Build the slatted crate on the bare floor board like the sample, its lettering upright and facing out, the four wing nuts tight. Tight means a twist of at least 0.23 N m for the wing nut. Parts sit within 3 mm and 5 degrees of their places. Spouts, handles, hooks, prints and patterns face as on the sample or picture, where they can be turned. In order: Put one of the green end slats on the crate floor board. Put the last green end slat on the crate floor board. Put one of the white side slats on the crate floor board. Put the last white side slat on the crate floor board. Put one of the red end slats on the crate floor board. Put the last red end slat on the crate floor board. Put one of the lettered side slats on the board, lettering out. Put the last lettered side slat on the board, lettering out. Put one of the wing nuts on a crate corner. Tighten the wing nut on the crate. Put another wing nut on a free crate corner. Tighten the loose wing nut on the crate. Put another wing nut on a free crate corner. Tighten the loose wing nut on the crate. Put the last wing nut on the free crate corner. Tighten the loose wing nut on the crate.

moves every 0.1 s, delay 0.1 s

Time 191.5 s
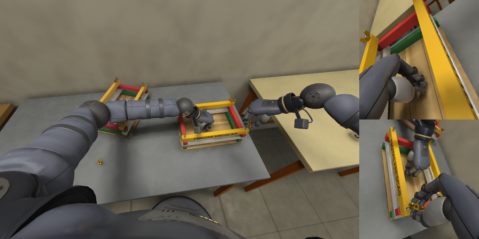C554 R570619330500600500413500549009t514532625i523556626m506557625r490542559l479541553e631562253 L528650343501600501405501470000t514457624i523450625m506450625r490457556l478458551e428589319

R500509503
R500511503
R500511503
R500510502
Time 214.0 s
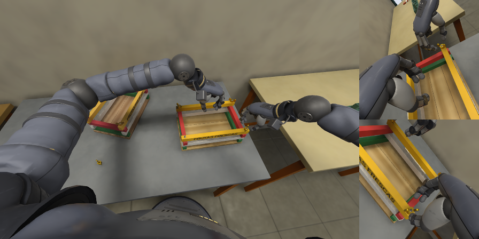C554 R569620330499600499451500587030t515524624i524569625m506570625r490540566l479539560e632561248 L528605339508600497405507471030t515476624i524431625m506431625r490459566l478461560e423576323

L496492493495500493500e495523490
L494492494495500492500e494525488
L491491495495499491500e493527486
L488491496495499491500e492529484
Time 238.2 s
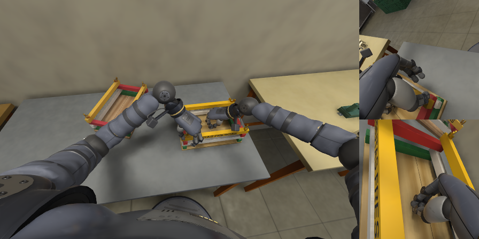C554 R539650347500600501410499544000t515542624i523550625m507549625r490542556l478542551e610581280 L505625316499600500412500548029t518474624i524429626m506429625r490460566l478461560e423612301

L500502514t498505501
L502502514t497504501
L505502513t497503500
L507501512t496502500
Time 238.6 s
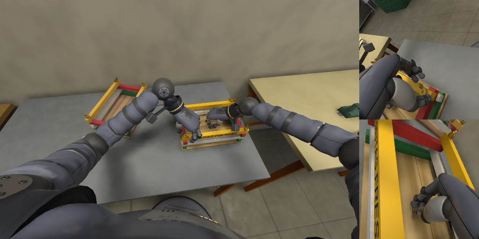C554 R539650347500600501410499544000t515542624i523550625m507549625r490542556l478542551e610581280 L506625320499600500412500548034t518478625i524429626m506429625r490460566l478461560e424611302

L510501509
L511502507t496500500
L512502504t497498499
L511502501t497497499
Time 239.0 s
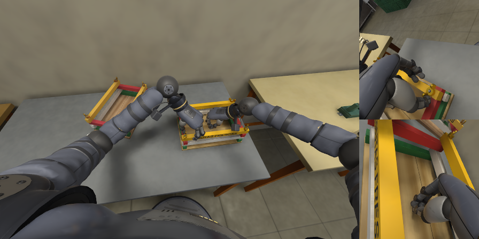C554 R539650347500600501410499544000t515542624i523550625m507549625r490542556l478542551e610581280 L509625322499600500412500548036t515481625i524429626m506429625r490460566l478461560e428610304

L510501498t498496499
L508500496t499495499
L504494500e505501500
L498487505t501494499
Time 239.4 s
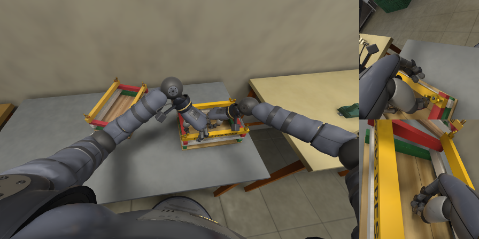C554 R539650347500600501410499544000t515542624i523550625m507549625r490542556l478542551e610581280 L512624320499600500412500548035t512480624i524429626m506429625r490460566l478461560e430610304

L485487508t502494500
L474493509t502497500
L479499507t502501501
hold
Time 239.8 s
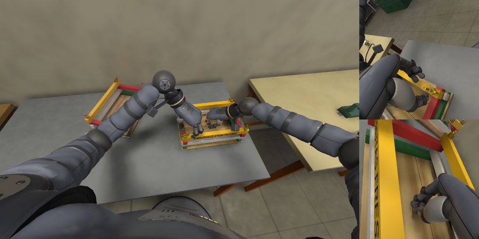C554 R539650347500600501410499544000t515542624i523550625m507549625r490542556l478542551e610581280 L504620322500600500412500548030t514475624i524429626m506429625r490460566l478461560e425609304

hold
Lt500501500
hold
hold
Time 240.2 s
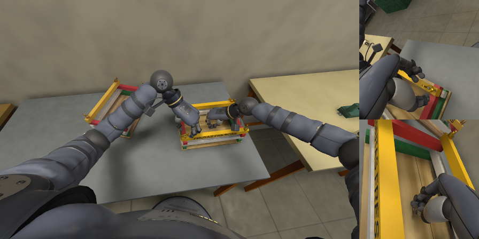C554 R539650347500600501410499544000t515542624i523550625m507549625r490542556l478542551e610581280 L504620322500600500412500548032t515477625i524429626m506429625r490460566l478461560e425609304

Lt500494500i499506500m500504500
L501501504500501500500
L501501504500505499500t500494500i500506500m501504500
L501501503499509500500t500495500i500505500m501504500
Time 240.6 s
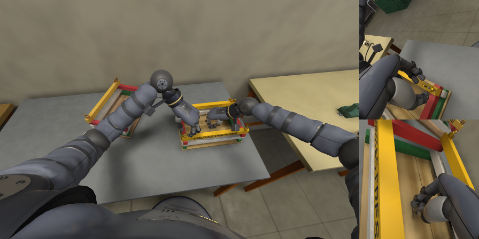C554 R539650347500600501410499544000t515542624i523550625m507549625r490542556l478542551e610581280 L504620322500600500414500551021t515471625i524435626m506433625r490460566l478461560e425609305

L501501503499513500500m500504500e503491509
L502502503499516500500t500499499m499500500e501485514
L502502503500518500500t500494498i500503499m500502499r500500499l501500499e500482516
L501501503500518500500t500499500i500500499m500502500r500499500l501500500e501482516
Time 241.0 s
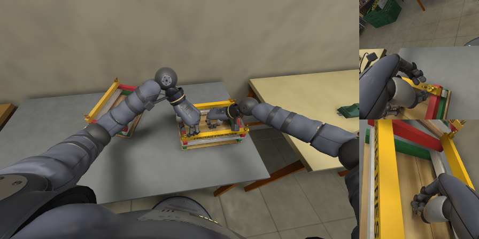C554 R539650347500600501410499544000t515542624i523550625m507549625r490542556l478542551e610581280 L505620322500600500427500569014t515467624i524439625m506436625r490460566l478461559e426603310

L501501503499518500500t500501501i500499500r500500501e502482515
L501502503499518500500r500500501e504482514
L501502503499519500500t500501500e505482513
L501501502500519500500e506482513
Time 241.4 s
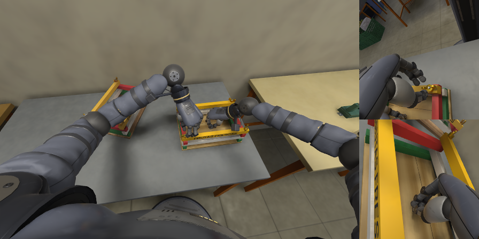C554 R539650347500600501410499544000t515542624i523550625m507549625r490542556l478542551e610581280 L505620321500600500448500586014t515468625i524438625m506438625r490460567l479461560e427595316

L501501502500518500500e507482512
L501501503499518500500e508482512
L501502503499518500500e509482511
L501502502499517500500e509482510
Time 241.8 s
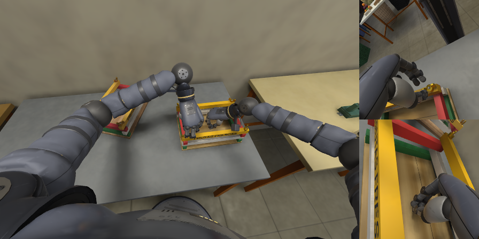C554 R539650347500600501410499544000t515542624i523550625m507549625r490542556l478542551e610581280 L504620321500600500473500596014t515467624i524438625m506438625r490460567l479461560e431588321

L502501502500515500500e507482509
L501502503500511500500e505484508
L501507503500506500500
L501511503
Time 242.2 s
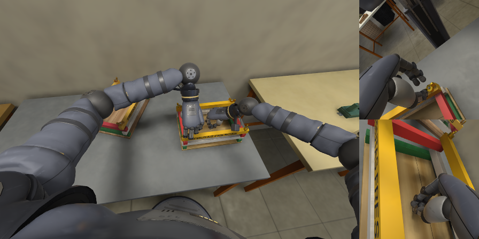C554 R539650347500600501410499544000t515542624i523550625m507549625r490542556l478542551e610581280 L505620321500600500490500599014t515468624i524438625m506438625r490460567l479461560e433582324

L501514503
L500513503499501500500
L500509503499509500500e506497502
L501504503500518501500e512483508
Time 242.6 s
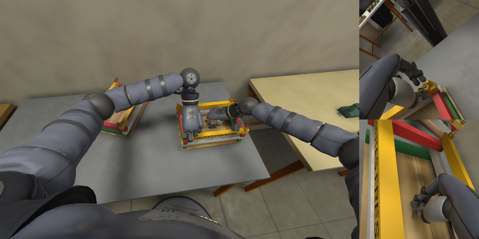C554 R539650347500600501410499544000t515542624i523550625m507549625r490542556l478542551e610581280 L504625321500600500495500600014t515468624i524438625m506438625r490460567l479461560e434583323

L502501502500528500500e520469513
L501501502499536500500e525459514
L500501502499539500500e529456512
L500502502500539500500e527462507
